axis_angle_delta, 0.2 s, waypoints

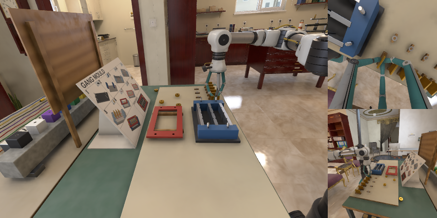R 261 -531 41, 0 0 -100, -20 -98 0, 2, tips 0 -10 199, 3 4 199, -6 4 198. Base. Camera 605 230 417, -8 -88 -47, -99 12 -6

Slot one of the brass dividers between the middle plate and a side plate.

position: 0.1 0.0 1.8; gripper: 1.3; thumb: 0.0 1.8 -0.7; index: -1.8 -1.3 -1.0; middle: 1.8 -1.1 -0.9
